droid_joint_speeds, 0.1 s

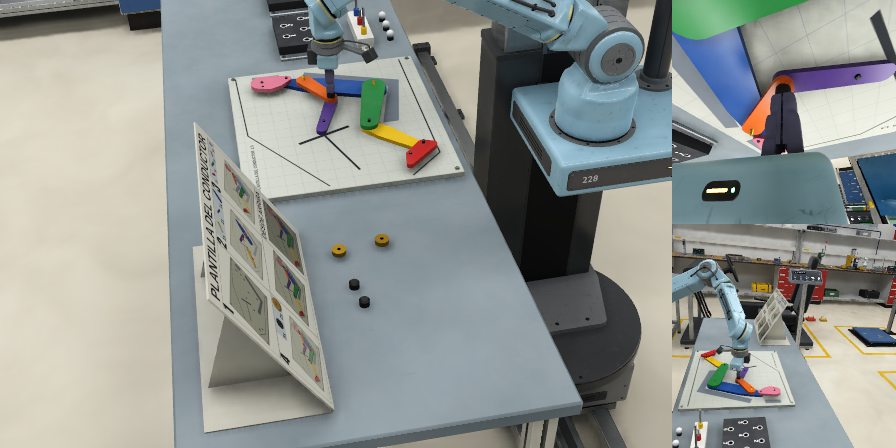R joints 88 57 -49 95 36 63 -70, -200 -484 57, 1 0 -100, 96 -26 1, 0. Torso joints 514. Base. Camera 1468 -710 1061, -76 10 -64, 17 98 -5

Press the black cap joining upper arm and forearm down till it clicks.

[-0.34, -0.09, -0.18, 0.14, -0.03, 0.08, 0.47, 0.61, 0.002, -0.004, 0.000, 0.00]
